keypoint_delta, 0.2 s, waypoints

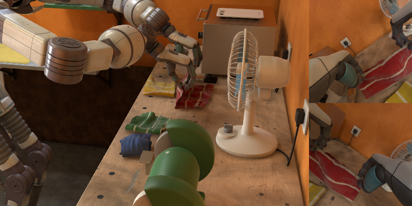R 120 665 1621, 21 98 -2, 97 -21 -10, 0, tips 22 51 151, 30 70 153, 6 69 153. L 165 664 1831, 20 98 -7, -94 22 27, 0, tips 22 -54 151, 30 -71 154, 6 -69 153. Base. Camera 1614, 0 42 91, 100 -1 0

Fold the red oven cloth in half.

R508510498514497500514495499t500505498i500495498m500499499 L509510500514497496513495496t501492497i500507498m500500500 B500500500
